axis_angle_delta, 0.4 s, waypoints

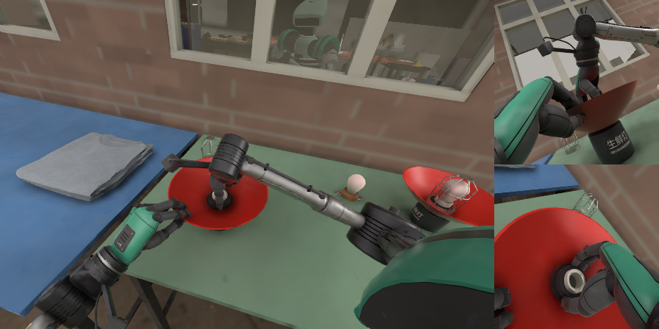R 497 -212 98, -1 0 -100, 91 -42 0, 54, tips 15 12 124, 24 80 125, 6 81 125, -10 42 56, -22 42 51. L 458 -106 116, 29 -88 -38, -21 33 -92, 0, tips 15 -42 123, 24 -51 125, 6 -54 124, -10 -43 56, -22 -42 51. Base. Head -32 28. Camera 154 -48 488, 66 -46 -60, -52 -85 9

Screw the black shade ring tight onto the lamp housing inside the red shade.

right position: 0.0 0.0 0.3; rotation: 0.01 0.01 1.00 37.2; gripper: 7.3; thumb: 0.0 -0.9 -0.1; index: 0.0 1.0 0.0; middle: 0.0 1.0 0.0; ring: 0.0 -0.1 0.4; little: 0.0 -0.2 0.4
left position: 0.0 0.0 0.0; rotation: -0.90 -0.34 -0.26 0.2; gripper: 0.1; thumb: 0.8 -3.7 -2.1; index: -0.8 2.8 -1.7; middle: -0.2 2.1 -1.4; ring: 0.0 0.1 0.1; little: 0.0 0.0 0.0
base: 0.0 0.0 0.0
head: 0.1 0.0
